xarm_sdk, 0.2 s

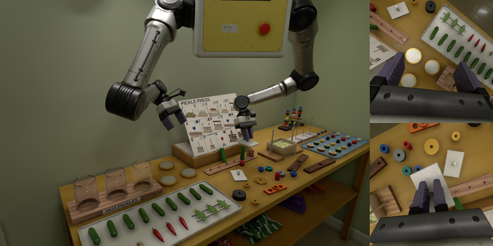R 174 -140 176, -47 -15 -87, -32 95 1, 12. L 92 214 279, -35 -51 -79, -84 55 2, 94. Base. Camera -874 232 594, 95 -5 -31, -5 -100 0
right.set_servo_cartesian([174.3, -140.2, 176.5, 179.4, -29.6, -161.1])
right.set_gripper_position(110)
left.set_servo_cartesian([92.4, 213.8, 279.3, 178.6, -38.0, -122.5])
left.set_gripper_position(850)
base.move(0.0, 0.0, 0.0)

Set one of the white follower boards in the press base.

right.set_servo_cartesian([201.8, -181.9, 199.5, 179.9, -29.9, -161.6])
right.set_gripper_position(3)
left.set_servo_cartesian([92.6, 213.9, 279.5, 178.5, -38.0, -122.5])
base.move(-0.1, 0.0, 0.0)
